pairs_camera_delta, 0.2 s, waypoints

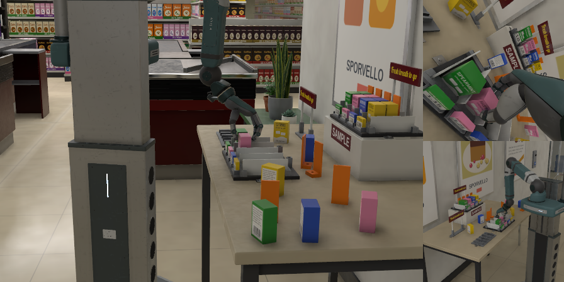R 112 -15 1806, 2 99 -11, 100 -1 9, 45, tips 15 17 125, 21 77 126, 4 77 126. Base. Camera 1348, 1 -97 -24

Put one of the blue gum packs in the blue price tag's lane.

position x=+0 y=-6 z=-2 grip=-1 thumb thumb_x=+0 thumb_y=-1 thumb_z=+0 index index_x=+0 index_y=+0 index_z=+0 middle middle_x=+0 middle_y=+0 middle_z=-1 | base forward=+0 left=+0 turn_left=+0.0
